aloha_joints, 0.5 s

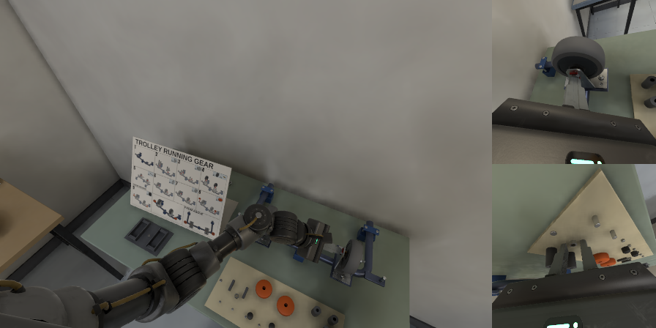R joints 23 46 -117 114 43 -43 -143, 248 -192 16, 46 33 -82, -59 81 0, 24. L joints 27 -8 -43 67 -49 -27 155, 450 -215 136, 7 -82 -56, -83 26 -49, 0. Torso joints 926. Base. Camera 129 13 816, 68 10 -73, 15 -99 0
[0.470, -0.145, -0.745, 1.166, -0.852, -0.470, 2.712, 0.00, 0.409, 0.803, -2.040, 1.984, 0.751, -0.752, -2.497, 0.22, 0.926, 0.000, 0.000, 0.000]

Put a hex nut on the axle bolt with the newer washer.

[0.471, -0.150, -0.747, 1.160, -0.850, -0.467, 2.709, 0.00, 0.409, 0.802, -2.040, 1.980, 0.748, -0.750, -2.493, 0.00, 0.926, 0.000, 0.000, 0.000]
